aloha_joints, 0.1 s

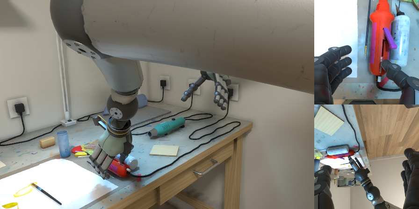R joints 117 44 -127 81 -41 51 -30, 628 -197 211, 0 64 -77, -100 6 6, 126, tips 0 -75 145, 23 74 147, 0 74 147, -23 74 147. L joints 101 15 -125 73 -43 -2 -116, 743 95 56, 46 -9 -89, 1 -99 11, 54, tips 0 37 145, 23 -35 147, 0 -35 147, -23 -35 147. Torso joints 645. Camera 165 460 420, 69 -67 -27, -70 -71 -4
[1.765, 0.264, -2.182, 1.269, -0.759, -0.031, -2.021, 0.43, 0.000, 0.037, 0.145, 0.023, -0.035, 0.147, 0.000, -0.035, 0.147, -0.023, -0.035, 0.147, 2.039, 0.761, -2.209, 1.413, -0.722, 0.891, -0.523, 1.00, 0.000, -0.075, 0.145, 0.023, 0.074, 0.147, 0.000, 0.074, 0.147, -0.023, 0.074, 0.147, 0.645]

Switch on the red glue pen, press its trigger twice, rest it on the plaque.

[1.759, 0.254, -2.184, 1.250, -0.760, -0.024, -2.025, 0.43, 0.000, 0.037, 0.145, 0.023, -0.035, 0.146, 0.000, -0.035, 0.146, -0.023, -0.035, 0.146, 2.039, 0.760, -2.209, 1.412, -0.722, 0.891, -0.523, 1.00, 0.000, -0.075, 0.145, 0.023, 0.074, 0.147, 0.000, 0.074, 0.147, -0.023, 0.074, 0.147, 0.645]
